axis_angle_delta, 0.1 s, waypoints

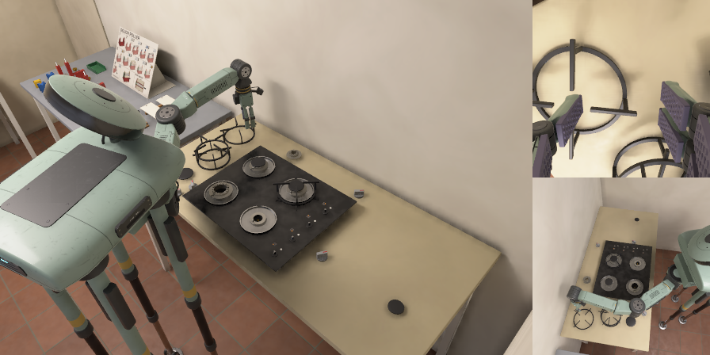R 868 37 934, -1 0 -100, -69 -73 1, 70. Base. Camera -442 -815 1972, 64 38 -66, 45 -89 -8

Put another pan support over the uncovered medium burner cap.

position: 4.5 3.5 -1.5; rotation: 0.07 -0.12 -0.99 6.8
base: 0.0 0.0 0.0
